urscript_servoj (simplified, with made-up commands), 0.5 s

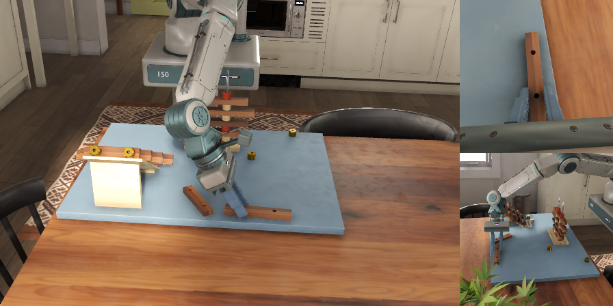R joints -21 71 -30 64 71 63 63, 733 178 796, 5 50 -86, 100 -9 0, 21. Torso joints 537. Camera 1604 166 1402, -88 -2 -48, -3 100 3
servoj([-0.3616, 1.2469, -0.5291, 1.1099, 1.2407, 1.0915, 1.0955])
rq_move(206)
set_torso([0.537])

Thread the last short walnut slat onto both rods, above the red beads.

servoj([-0.3898, 1.1073, -0.5347, 1.3353, 1.2413, 1.0727, 0.9931])
rq_move(255)
